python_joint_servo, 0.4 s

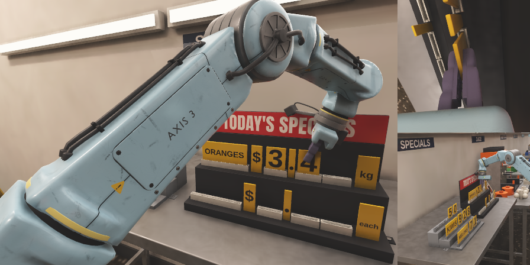R joints 27 48 -5 59 -9 103 23, 626 -240 168, 0 39 -92, 100 -1 0, 3. Torso joints 497. Base. Camera 30 -233 357, 87 44 -22, 44 -90 -3
arm.servo_j([0.467, 0.834, -0.090, 1.036, -0.153, 1.802, 0.401])
arm.gripper.move(0.003)
torso.move(0.497)
base.move(0.000, 0.000, 0.000)

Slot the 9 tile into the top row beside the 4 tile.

arm.servo_j([0.465, 0.838, -0.090, 1.018, -0.160, 1.819, 0.401])
arm.gripper.move(0.022)
